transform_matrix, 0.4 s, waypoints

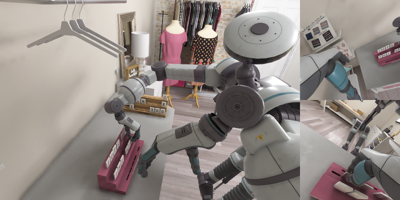R 624 -143 121, 5 -1 -100, -97 23 -5, 1, tips 21 47 153, 30 67 156, 6 69 155. L 458 380 495, -1 -1 -100, -100 1 1, 119, tips 21 14 152, 30 -130 154, 6 -130 154. Base. Camera 529 699 894, -1 -87 -50, -100 -2 5
right matrix: -0.227 -0.973 0.046 0.624 -0.974 0.226 -0.014 -0.143 0.004 -0.048 -0.999 0.121; gripper: 0.001; thumb: 0.021 0.047 0.153; index: 0.030 0.067 0.156; middle: 0.006 0.069 0.155
left matrix: -0.006 -1.000 -0.007 0.458 -1.000 0.007 -0.005 0.380 0.005 0.007 -1.000 0.495; gripper: 0.119; thumb: 0.021 0.014 0.152; index: 0.030 -0.130 0.154; middle: 0.006 -0.130 0.154
base: 0.000 0.000 0.000

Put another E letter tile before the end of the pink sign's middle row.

right matrix: -0.227 -0.973 0.048 0.626 -0.974 0.226 -0.015 -0.144 0.003 -0.050 -0.999 0.118; gripper: 0.003; thumb: 0.022 0.046 0.153; index: 0.030 0.068 0.156; middle: 0.005 0.070 0.155
left matrix: -0.007 -1.000 -0.008 0.459 -1.000 0.007 -0.005 0.380 0.005 0.008 -1.000 0.495; thumb: 0.021 0.013 0.152
